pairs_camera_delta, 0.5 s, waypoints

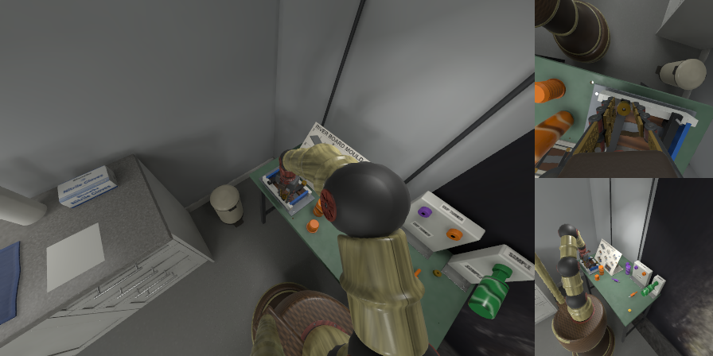R 86 88 888, 0 55 83, -82 -47 32, 34. Base. Camera 877, 0 -55 -83

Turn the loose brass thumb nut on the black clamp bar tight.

position x=+0 y=+0 z=+0 rotation rx=-0.2 ry=-17.6 rz=-26.3 grip=-34 | base forward=+0 left=+0 turn_left=+0.0
